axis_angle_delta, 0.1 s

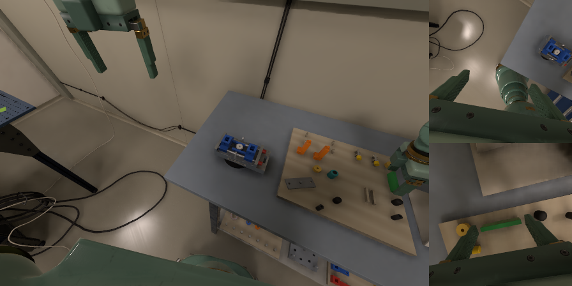R 492 -527 44, -7 -25 -97, -96 26 0, 86. L 444 259 358, 0 0 -100, 0 -100 0, 110. Base. Camera 162 14 514, 61 12 -78, 19 -98 0

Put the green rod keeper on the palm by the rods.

right position: 0.0 0.0 -0.3; rotation: 0.08 -0.97 0.25 0.1
left position: 0.0 0.0 0.0
base: 0.0 0.0 0.0
